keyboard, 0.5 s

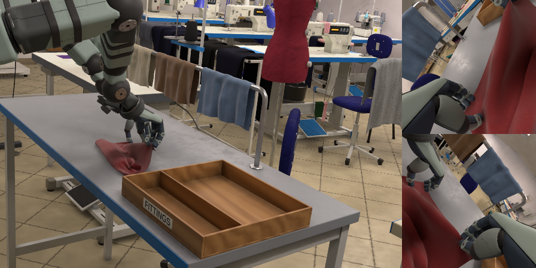R -99 458 1349, 11 99 9, 77 -14 63, 0, tips 13 37 103, 18 47 104, 3 46 104, -11 43 102. L -148 522 1521, 2 100 -1, -99 2 -11, 26, tips 13 -22 104, 18 -60 105, 3 -60 105, -11 -60 103. Base. Camera 1354, 3 30 95, 100 -9 0

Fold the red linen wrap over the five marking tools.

L> a1 r1 x16 thumb 1 -22 -5 index 0 10 -3 middle 0 6 -2 ring 0 5 0
